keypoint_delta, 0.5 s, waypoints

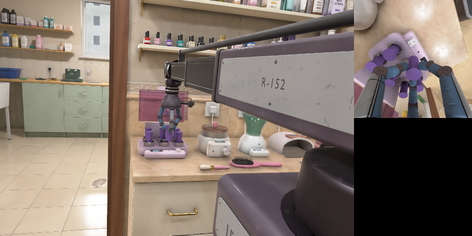R -14 254 1048, 0 100 0, -78 0 -63, 26, tips 0 -20 146, 19 11 146, -19 11 146. Camera 387, 1 20 98, 100 -7 0

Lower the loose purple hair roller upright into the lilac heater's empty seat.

R479500529488500492511500510t500512495i484491492m515491492
